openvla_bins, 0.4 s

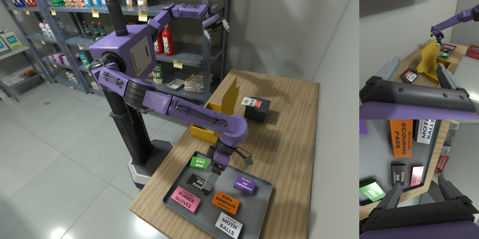R 105 212 651, -37 87 32, -20 26 -94, 94. L 205 -448 931, 26 83 -50, -89 41 22, 94. Base. Camera 739, -10 -73 -68

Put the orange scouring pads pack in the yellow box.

146 135 111 146 188 109 255 128 128 128 128 128 128 255 128 128 128
